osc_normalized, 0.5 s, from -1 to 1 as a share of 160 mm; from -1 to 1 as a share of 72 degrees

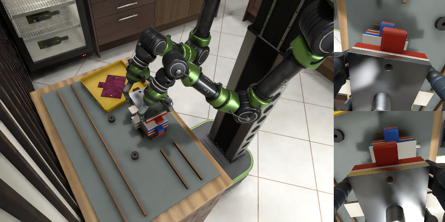R 476 -120 1015, -3 9 -100, -100 2 3, 90, tips 0 -53 145, 12 53 147, -12 54 147. L 475 -18 1015, -3 -8 -100, 100 8 -3, 90, tips 0 53 145, 12 -53 147, -12 -55 147. Base. Camera 784 466 1783, -37 -48 -80, -84 54 6

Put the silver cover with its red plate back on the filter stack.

[-0.020, -0.014, 0.002, 0.000, 0.000, 0.000, -0.19, 0.000, 0.000, 0.000, 0.000, 0.000, 0.000, 0.000, 0.000, 0.000, -0.021, -0.015, 0.000, 0.000, 0.000, 0.000, -0.19, 0.000, 0.000, 0.000, 0.000, 0.000, 0.000, 0.000, 0.000, 0.000, 0.000, 0.000, 0.000]
